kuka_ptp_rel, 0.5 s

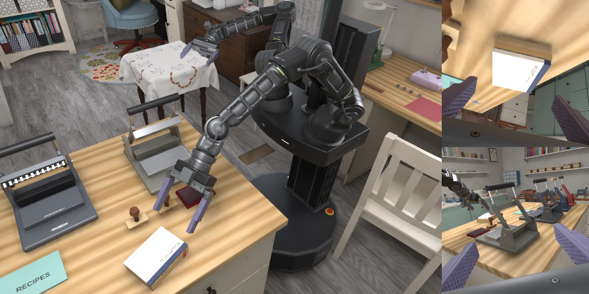R joints -19 -58 -74 127 21 63 64, 313 -398 203, 81 58 -7, 58 -80 14, 110. L joints -32 43 -36 84 -41 21 57, 758 219 111, 69 23 -68, -32 95 0, 110. Torso joints 526. Camera 946 707 798, -43 -62 -65, -82 57 0

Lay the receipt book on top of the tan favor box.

L: PTP_REL {A1 -4.97, A2 -6.18, A3 -1.31, A4 3.72, A5 -0.90, A6 3.97, A7 -0.48}
